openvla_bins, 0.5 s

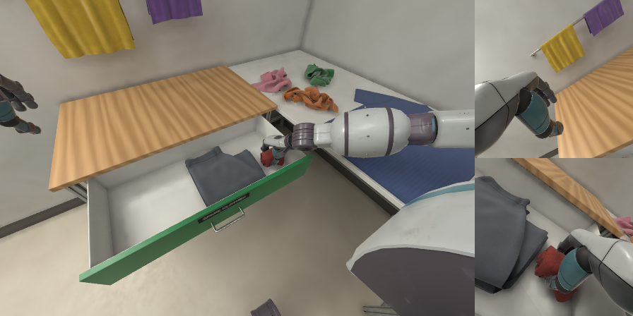R 157 2 817, 0 64 77, -51 -66 55, 29, tips 21 32 153, 29 81 154, 6 83 155. L -508 -103 413, -21 31 93, 46 87 -19, 50, tips 21 -23 154, 30 -93 155, 6 -93 154. Base. Head -30 50. Camera 662, 0 -64 -77

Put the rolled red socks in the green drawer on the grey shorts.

128 132 133 128 128 128 70 128 123 128 129 132 129 128 131 128 128 128 128 128 128 128 109 128 128 128 128 128 128 128 128 128 128 128 128 128 128
